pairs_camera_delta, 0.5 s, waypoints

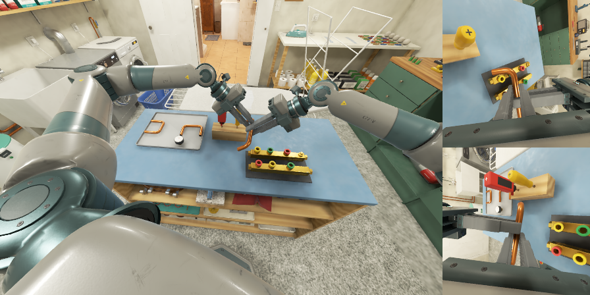R 119 -68 596, -69 34 64, 69 59 43, 15. L 123 -93 611, 68 59 43, 69 -33 -64, 15. Base. Head 28 49. Camera 620, 0 -65 -76

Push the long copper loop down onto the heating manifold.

R: position x=+0 y=-1 z=+0 rotation rx=+0.2 ry=-0.1 rz=+0.1 grip=-15 | L: position x=+0 y=+1 z=+0 rotation rx=+0.2 ry=+0.3 rz=-0.3 grip=+23 | base forward=+0 left=+0 turn_left=+0.0
